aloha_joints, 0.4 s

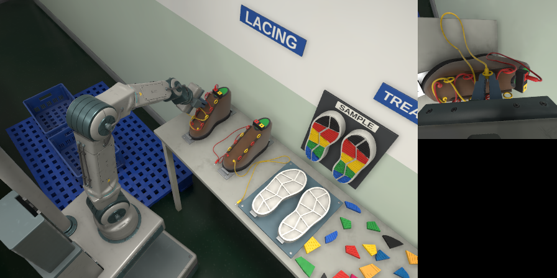R joints 13 6 19 118 -41 21 -39, 591 -4 135, 65 -15 -75, 73 -16 66, 7. Torso joints 358. Camera -97 -545 1034, 49 36 -79, 59 -80 0
[0.233, 0.101, 0.330, 2.055, -0.707, 0.370, -0.683, 0.06, 0.358]

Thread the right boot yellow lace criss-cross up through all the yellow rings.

[0.280, 0.080, 0.334, 2.063, -0.616, 0.361, -0.789, 0.00, 0.358]
